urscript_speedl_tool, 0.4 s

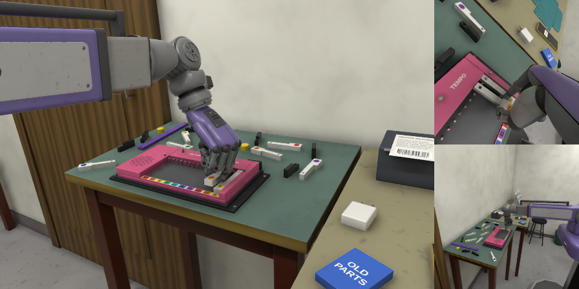R -25 305 614, -23 97 7, 81 23 -53, 1, tips 15 33 122, 15 64 122, 7 33 78, -8 29 71, -17 31 63. Base. Camera 1214, -3 37 93, 100 7 0

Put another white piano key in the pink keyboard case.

speedl(in_tool([0.000, 0.000, 0.000, 0.00, 0.00, 0.00]), a=5)
rq_move(244)
set_thumb([-0.003, -0.023, 0.003])
set_index([-0.001, 0.013, 0.002])
set_middle([0.000, 0.000, 0.000])
set_ring([0.000, 0.000, 0.000])
set_little([0.000, 0.000, 0.000])
set_base([0.000, 0.000, 0.000])
